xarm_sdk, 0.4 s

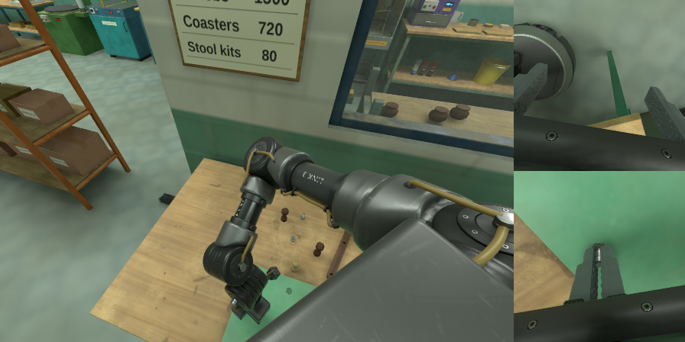R 259 -102 37, 0 0 -100, -95 -32 0, 6. L 330 450 163, 0 0 -100, 99 13 0, 110. Base. Camera 118 -41 766, 59 -36 -72, -52 -85 0
right.set_servo_cartesian([259.4, -101.7, 37.1, -180.0, 0.3, -71.2])
right.set_gripper_position(47)
left.set_servo_cartesian([330.0, 450.1, 162.5, -180.0, -0.2, 97.2])
left.set_gripper_position(850)
base.move(0.0, 0.0, 0.0)

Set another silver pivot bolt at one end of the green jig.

right.set_servo_cartesian([260.3, -102.1, 37.1, -180.0, 0.3, -71.2])
right.set_gripper_position(155)
left.set_servo_cartesian([330.2, 449.9, 162.5, -180.0, -0.2, 97.2])
base.move(0.1, 0.0, 0.0)
